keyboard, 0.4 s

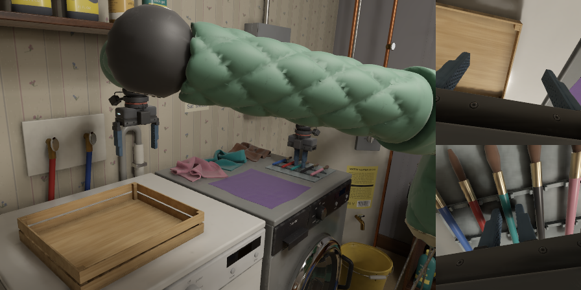R 364 423 1316, 0 100 0, 74 0 -67, 22. L -226 263 920, 0 100 0, 67 0 74, 110. Base. Camera 449, 1 26 97, 100 -4 0

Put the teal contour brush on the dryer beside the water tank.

R> x5
